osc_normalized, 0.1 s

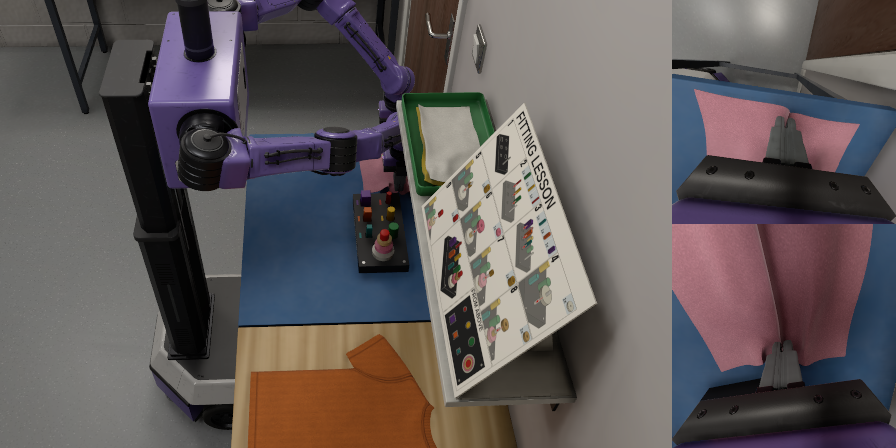R 527 93 16, 3 0 -100, 100 -2 3, 2. L 534 292 15, 3 0 -100, 100 -3 3, 2. Base. Camera 270 -1231 1367, 4 66 -75, 100 -4 2

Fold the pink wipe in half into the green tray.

[-0.004, -0.001, 0.036, 0.000, -0.053, 0.001, 1.00, -0.007, -0.001, 0.037, -0.001, -0.055, 0.000, 1.00, 0.000, 0.000, 0.000]
